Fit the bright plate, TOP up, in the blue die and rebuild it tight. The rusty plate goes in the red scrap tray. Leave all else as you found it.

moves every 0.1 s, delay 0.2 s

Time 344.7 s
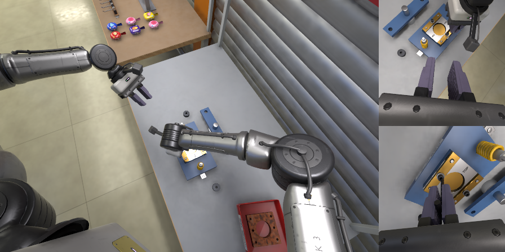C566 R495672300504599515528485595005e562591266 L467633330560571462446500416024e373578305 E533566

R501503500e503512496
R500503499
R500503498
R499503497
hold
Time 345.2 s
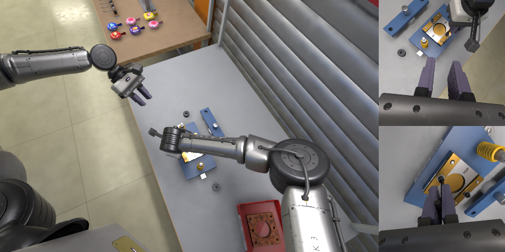C566 R495674299505598518528482594005e562596264 L467633330560571462446500416024e373578305 E533566

R500502498495500501500
R501502500491500502500
R501502503490500503500
R501501503491501503500
R501502503492501503500
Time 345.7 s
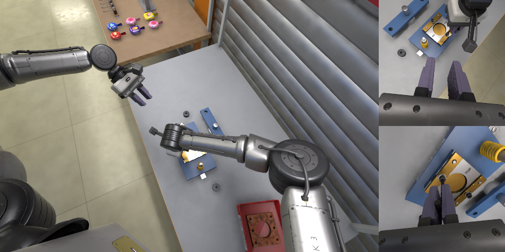C566 R495674300504599511528489595005e562596264 L467633330560571462446500416024e373579305 E533566

R500502503494500503500
R500502502
R500502501499500501500
hold
R499502500
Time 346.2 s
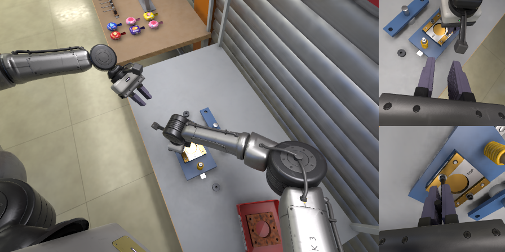C566 R495674301500600500529500596005e562598264 L467633330560571462446500416024e373578305 E533566

R499502500500501500500
R499503500500506500500
R500504501500513500500
R500504501500516501500
R500504501500517501500
R500504501501517501500
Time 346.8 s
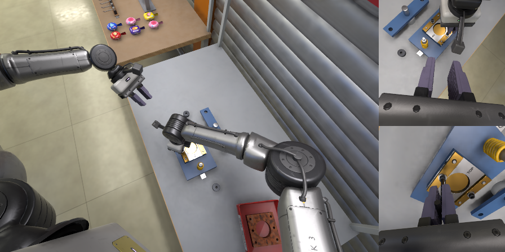C566 R495674301501600500537500593005e561599264 L467633330560571462446500416024e373579305 E533566

R500504501501517500500e499502500
R500504501501518500500e499502500
R500504501500518501500e500503499
R500504501501517501500
R500504501501517501500
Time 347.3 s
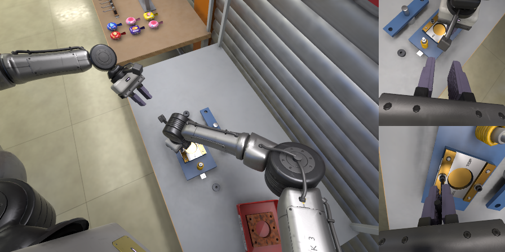C566 R496674302501600500563500577005e561599264 L467633330560571462446500416024e373579305 E533566

R500504501501517500500
R500504501500517501500
R500504501501517501500
R500504500501518501500
R500504500501518501500
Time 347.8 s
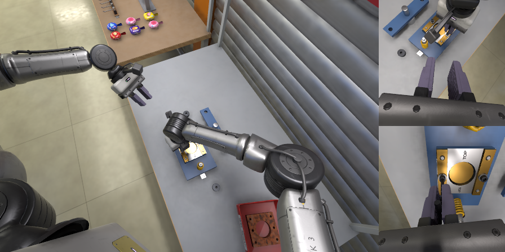C566 R496674302501600499583500555005e562601263 L467633330560571462446500416024e373579305 E533566

R500504501500517501500
R500504501500517501500
R500504500501517500500
R500502500501517500500e501502499
R500500501500517501500
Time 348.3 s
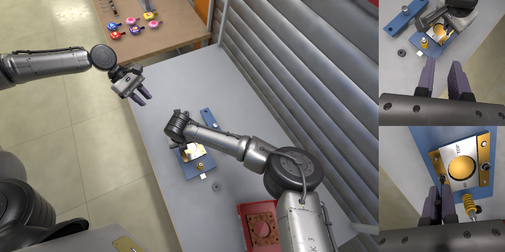C566 R497675302500600499596500527005e562603262 L467633330560571462446500416024e373579305 E533566

R501500501500517501500
R500500500500517500500
R500500500500513500500
R500500501500509500500
R500500501500507501500
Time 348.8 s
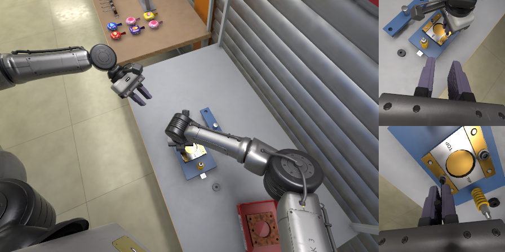C566 R497675302500600500600500501005e563605261 L467633330560571462446500416024e373578305 E533566

R500500501500507500500
R500500500500507500500
R500500500500507500500
R500500500500507501500
R500500501500507501500e500498501
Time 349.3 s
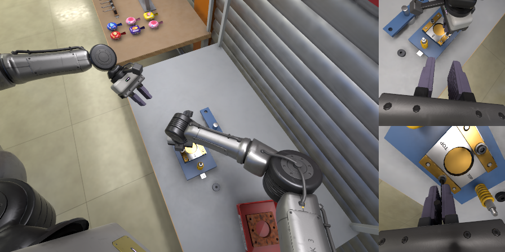C566 R497675302501600500599499486006e563606261 L467633330560571462446500416024e373578305 E533566

R499500501500507500500
R499500501500507500500
R500500500500507501500
R500500500500507501500
R500500500500507500500
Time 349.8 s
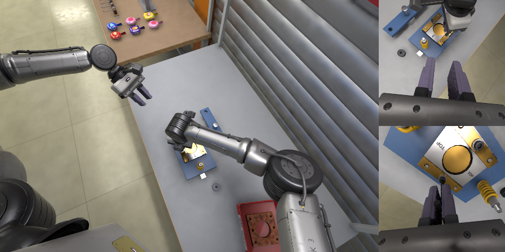C566 R497675302501600500597499477006e563605261 L467633330560571462446500416024e372578305 E533566

R499500501500508500500
R500500500500499500500
hold
hold
hold
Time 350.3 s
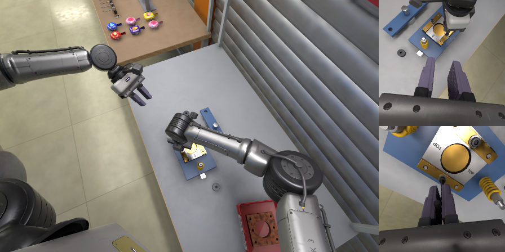C566 R498675302501600500595499469006e564606261 L467633330560571462446500416024e373578305 E533566

hold
R500500500500508500500
R501500500500516500500
R501500500500520500500
R501500500500520500500
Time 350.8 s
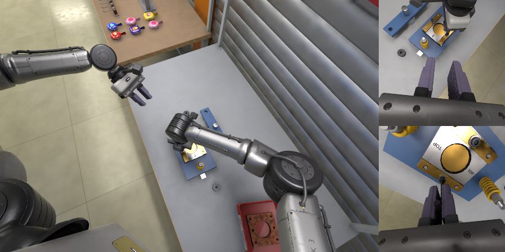C566 R498675302501600500594499466006e564606261 L467633330560571462446500416024e373578305 E533566

R501500500500514500500
R500500500
hold
R500500500500503501500
hold
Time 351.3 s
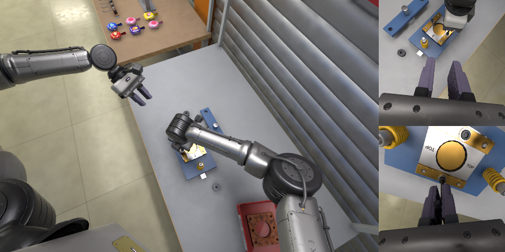C566 R498675302501600500586499448006e564608260 L467633330560571462446500416024e373579305 E533566

R500500500500502500500
R499500500500498500500
R499500501500493501500
R499500501500490501500e500495502
R499500500500489500500
R499498500500493500500
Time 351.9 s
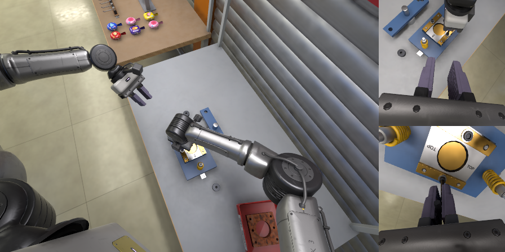C566 R498675302500600500589500454006e564608260 L467633330560571462446500416024e373579305 E533566

R500496500500497500500
R500493500
R500491500 L501500499
R500487500 L506501496
R502484500501501502500 L514502492
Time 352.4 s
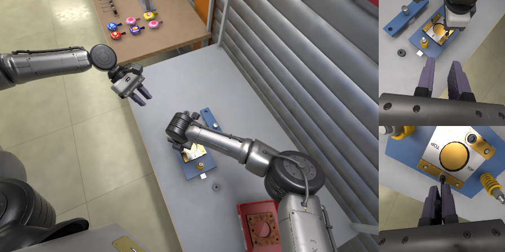C566 R498673302500600500592500462005e564606261 L467633330560571462446500416024e373579305 E533566

R506477500505502507500 L525503485
R511470501509503514500 L534504478
R519464501514506524500 L543505472
R525460501517508532500e568507458 L548506469
R526460500517507534500e563514450 L547506470
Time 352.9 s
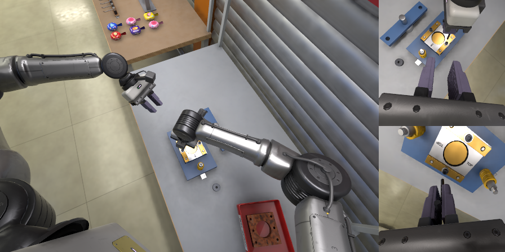C566 R501661303486599510590516459005e574602258 L478635322559571462446500416024e377581308 E533566

R523464500516506531500e549516451 L540505474
R515474500512505524500e532514462 L527503482
R510482500507503516500e519510474 L517502488
R505491501503501509500e509506487 L509501494
hold
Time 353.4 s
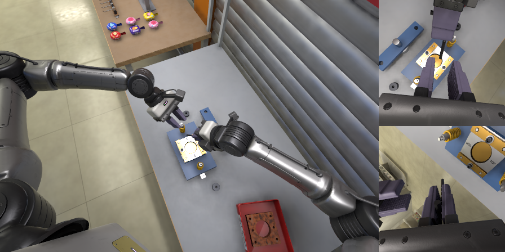C566 R512644303444574537563567461005e601608237 L498637309559571462446500416024e390587318 E533566

hold
hold
hold
hold
L504506498
L510513495
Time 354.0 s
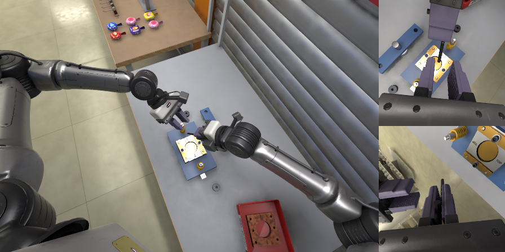C566 R513642303440570538559571462005e604609233 L500637308560571462446500416024e392588319 E533566

L515520491500500501500e517507508
L517522490
L515518492
L510512493500500500476
L504506496
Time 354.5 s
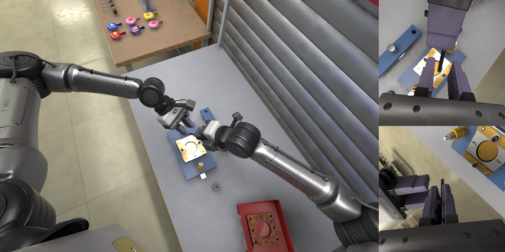C566 R513642303440571538560571462005e603609234 L505644305559571462446500416024e399591322 E533566

hold
hold
hold
hold
hold
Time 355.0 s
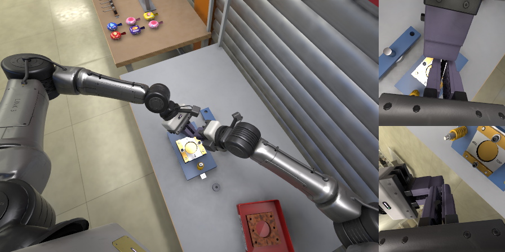C566 R513642303440570538559571462005e604609233 L508648304559571462446500416007e402594323 E533566

hold
hold
R500500500500500500520
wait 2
R501499499
R505494496
R511487493
R520477488 L501500500
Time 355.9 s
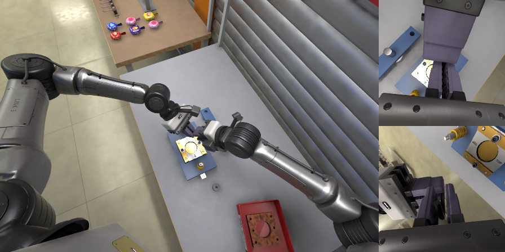C566 R513642303440570538559571462020e604609233 L508648304559571462446500416006e402594323 E533566

R527471483
R533474483499500498500
R536485486497500495540 L499501501
R542503491494500491540 L494505506502501501500
R548520495492500488540e514484485 L488510513505503502500
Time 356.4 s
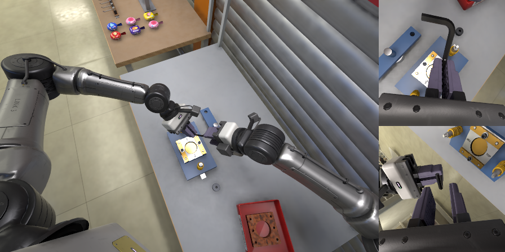C566 R524631296441571538560570462025e613602226 L508648304559571462446500416006e402594323 E533566

R554531497490500485540 L478518523509506504500
R558534498489500483540 L468525531513508506500
R559535497488500482540 L461530538515511508500
R560535497488500482540 L458533542516512509500
R561535498489500482540 L457533544516513510500e493496497
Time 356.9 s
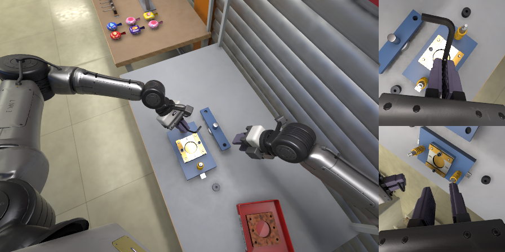C566 R547639293456585528572552454025e620595218 L501653311554577465441505419006e398593321 E533566

R559534497489500483540 L457533544516514510500e497496499
R555531497489500484540 L457533544515515511500
R549527498491500485535 L457534544514515511500
R537520499493500488500e497498507 L457534544513515512500
R523513499496500492500e498497506 L457533543512515512500
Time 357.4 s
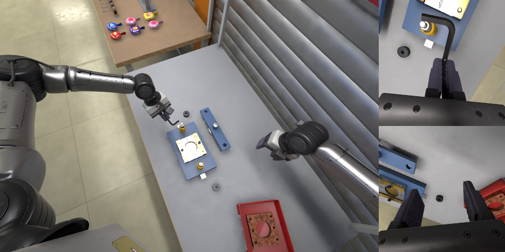C566 R580658292488599507583514447068e621593217 L477672335531593480420514441006e394592319 E533566

R511506500498500496500 L458531543512514512500
L460530540511514512500
L469529531508511510500
L479528522505508507500
R500500500 L491525512503504503500e514510503
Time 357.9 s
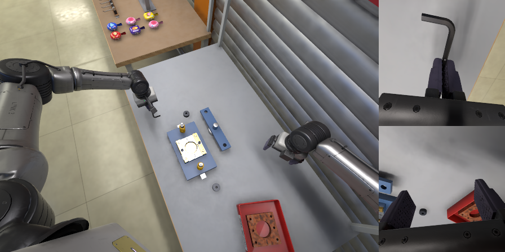C566 R592665292500600500584500446094e620593219 L457687355509599494407506464006e397596320 E533566

L497523504
L501518500
L501513499500500500516
L501506500
hold
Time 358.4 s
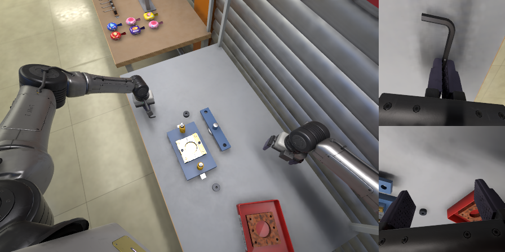C566 R592665292500600500584500446094e620593219 L449702363500600500404500474006e403602321 E533566

hold
L500500500
hold
hold
hold
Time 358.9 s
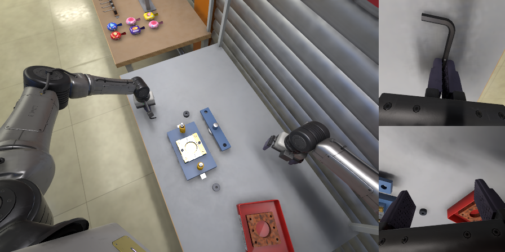C566 R592665292500600500584500446094e620593219 L449703363500600500404500474006e404603321 E533566

hold
hold
L500492500
L501484499500499500500
L506476498500496500500
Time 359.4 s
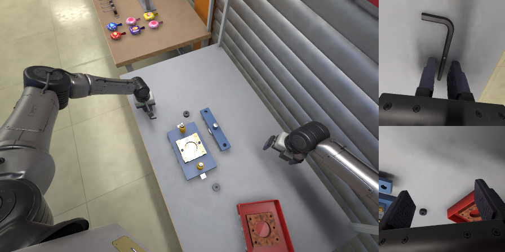C566 R592665292500600500584500446094e620593219 L449703363500600500403500474022e404603321 E533566

L514474495500492500518
L529479490500484500500
L541487485500477500500
L552491480500471500500e525503510
L557492478500468500500
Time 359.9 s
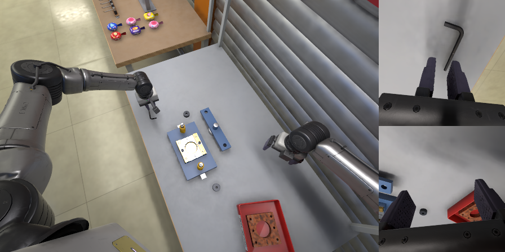C566 R592665292500600500584500446094e620593219 L457692360500600500409500458022e402598321 E533566

L558491479500467500500
L558492479499466500500
L559492478499466500500
L559492478500466500500e542508506
L559491478500466500500
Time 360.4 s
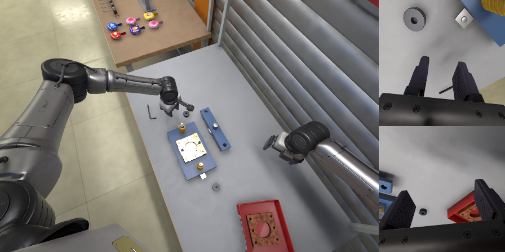C566 R592665292500600500584500446094e620593219 L487687349500600500447500415040e417601326 E533566

L558491479500466500500
L558491478500466500500
L557492478500467500500
L552492480500470500500e545506494
L546493483500473500500e541504493
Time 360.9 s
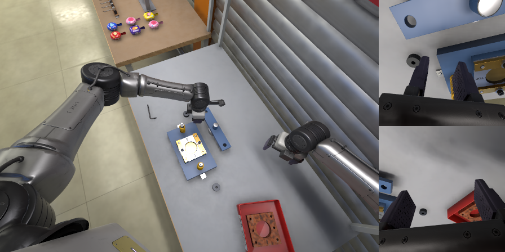C566 R592664292500600500584500446094e620593219 L514683339500600500500500400040e440606327 E533566

L534495488500479499500e531503494
L522497491500486500500
L510498496
L504499499
L500500500500500499500
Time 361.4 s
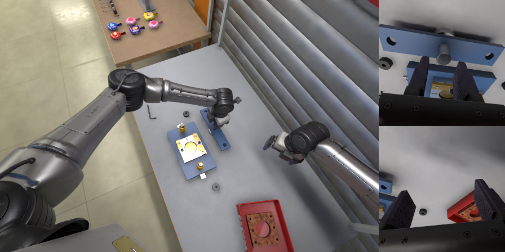C566 R592665292500600500584500446094e620593219 L535680331499600500541500409040e458609324 E533566

hold
L499501500500500500500
hold
L500506500
L500512500
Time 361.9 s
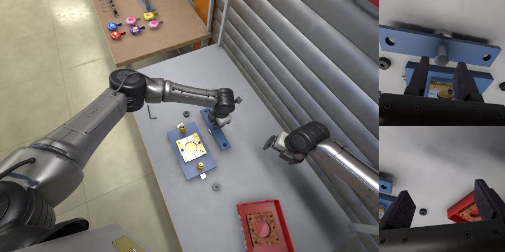C566 R592665292500600500584500446094e620593219 L536680331500600500542500409040e459609324 E533566

L500515500
L500513500
L500512501
L500512500
L500513499
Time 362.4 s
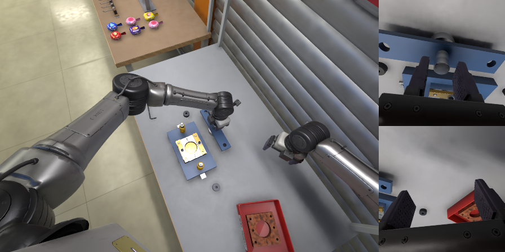C566 R592665292500600500584500446094e620593219 L536686331500600500542500409040e460612322 E533566

L500513500
L500512501
L500510501500500500460
L500507500
hold
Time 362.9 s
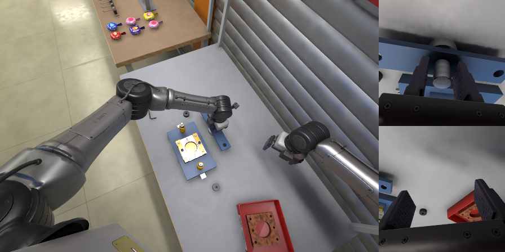C566 R592665292500600500584500446094e620593219 L536692331500600500542500409040e461615320 E533566

L500500500
hold
hold
hold
hold
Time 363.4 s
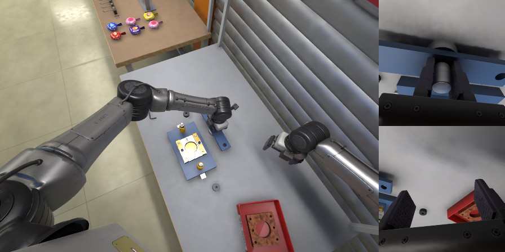C566 R592665292500600500584500446094e620593219 L536694331500600500542500409025e462616320 E533566

L500492500
L500483500
L501467501
L501455501e489476514
L486449489
L467455473
L456462464
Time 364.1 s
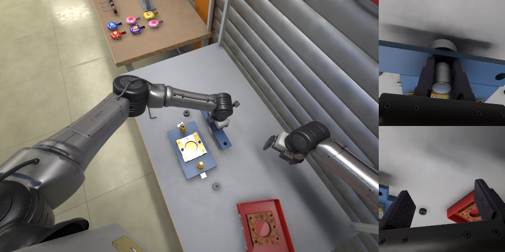C566 R592665291500600500584500446094e620593219 L535685330499600500542500409025e459612323 E533566

L456467464
L463466467e463487506
L467469471e468488504
L473480477e476493501
L480492484e484497499
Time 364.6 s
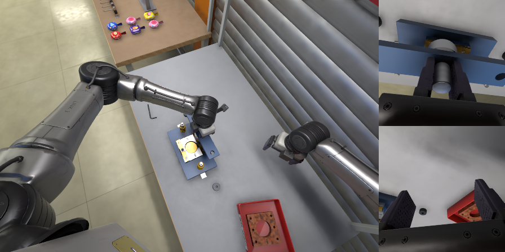C566 R592665291500600500584500446094e620593219 L518669315499600500542500409025e438604328 E533566

L490502492e492501499
L497506497e496503499
L500503500e500502499
Le501499500
hold
